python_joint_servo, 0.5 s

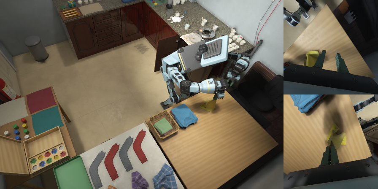R joints 145 17 -89 81 108 -99 -8, 542 -56 972, -1 0 -100, -96 28 1, 4. L joints 129 53 -69 120 100 -98 19, 458 207 939, 13 -15 -98, 77 64 0, 33. Torso joints 275. Base. Camera 1040 -1101 2361, -49 27 -83, 45 89 3
right.servo_j([2.528, 0.294, -1.555, 1.418, 1.886, -1.734, -0.134])
right.gripper.move(0.004)
left.servo_j([2.248, 0.921, -1.208, 2.102, 1.753, -1.717, 0.334])
left.gripper.move(0.033)
torso.move(0.275)
base.move(0.000, 0.000, 0.000)

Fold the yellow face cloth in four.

right.servo_j([2.437, 0.248, -1.609, 1.297, 1.766, -1.651, -0.228])
right.gripper.move(0.000)
left.servo_j([2.224, 0.889, -1.224, 2.081, 1.758, -1.709, 0.102])
left.gripper.move(0.030)
